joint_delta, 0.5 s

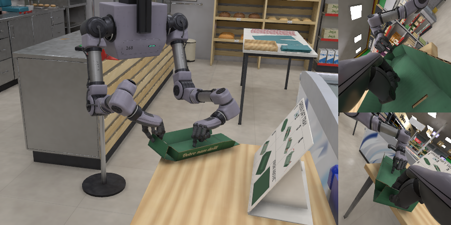R joints 16 7 109 54 -100 -52, 490 -158 62, 6 19 -98, 28 94 20, 0, tips 14 36 123, 21 49 124, 5 51 125, -12 42 56, -28 39 51. L joints 23 -7 83 57 -92 -87, 532 16 13, 18 -46 -87, 11 89 -44, 0, tips 21 -44 80, 21 -50 125, 5 -43 74, -11 -40 66, -27 -38 60. Torso joints 417. Base. Camera 1658 -868 693, -78 51 -35, 54 84 3

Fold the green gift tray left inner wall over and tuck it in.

R496541506557521511501t500499500i500501500m500501500r500500500l500500500 L494498498495503496500t499500500i500496501m500500500r500500500l500500500 B500500500
